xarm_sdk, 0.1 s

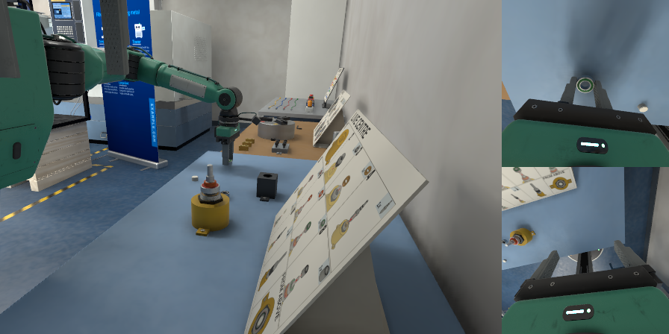R 447 -100 341, 0 -1 -100, 0 -100 1, 110. L 336 645 26, -1 0 -100, 0 -100 0, 34. Base. Camera 665 -331 345, -23 92 -32, 97 26 4
right.set_servo_cartesian([446.6, -99.8, 340.7, 179.6, -0.2, 0.0])
right.set_gripper_position(850)
left.set_servo_cartesian([336.1, 644.7, 26.4, -179.8, 0.8, 0.0])
left.set_gripper_position(262)
base.move(0.0, 0.0, 0.0)

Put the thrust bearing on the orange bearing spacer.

right.set_servo_cartesian([446.3, -100.2, 340.8, 179.6, -0.2, 0.0])
left.set_servo_cartesian([344.6, 610.5, 47.2, -179.8, 0.9, -0.1])
left.set_gripper_position(188)
